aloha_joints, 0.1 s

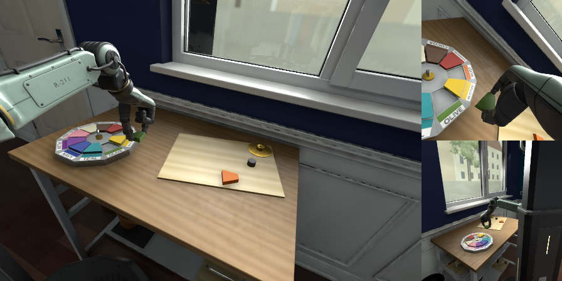R joints -51 -17 117 -6 -70 3, 305 268 92, -3 -14 -99, 69 72 -12, 30, tips 19 22 149, 19 88 150, 8 54 76, -14 52 67. Torso joints 780. Camera 295 -327 440, 37 76 -54, 92 -37 10
[-0.889, -0.303, 2.046, -0.109, -1.229, 0.059, 0.26, 0.019, 0.022, 0.149, 0.019, 0.088, 0.150, 0.008, 0.054, 0.076, -0.014, 0.052, 0.067, 0.780]

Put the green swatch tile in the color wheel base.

[-0.870, -0.299, 2.043, 0.070, -1.222, -0.259, 0.13, 0.019, 0.035, 0.147, 0.021, 0.074, 0.147, 0.008, 0.054, 0.076, -0.014, 0.052, 0.067, 0.780]
